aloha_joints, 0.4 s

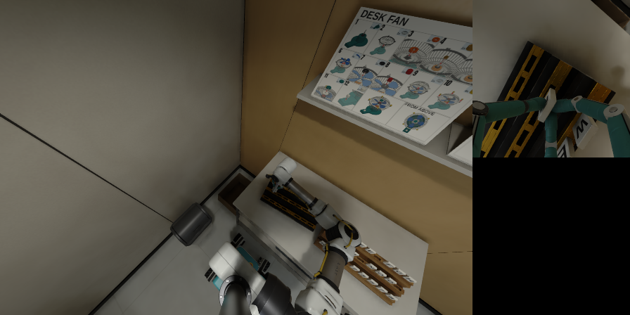R joints 75 7 -86 94 75 -93 78, 522 130 123, 0 0 -100, 99 14 0, 3, tips 0 -13 198, 4 2 197, -4 2 197. Torso joints 434. Base. Camera 36 45 1127, 41 37 -83, 67 -74 0
[1.311, 0.125, -1.498, 1.640, 1.305, -1.623, 1.354, 0.02, 0.000, -0.013, 0.198, 0.004, 0.002, 0.197, -0.004, 0.002, 0.197, 0.434, 0.000, 0.000, 0.000]

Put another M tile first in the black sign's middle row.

[1.305, 0.126, -1.497, 1.631, 1.305, -1.613, 1.334, 0.19, 0.000, 0.019, 0.185, -0.008, -0.022, 0.185, 0.012, -0.023, 0.184, 0.434, 0.000, 0.000, 0.000]
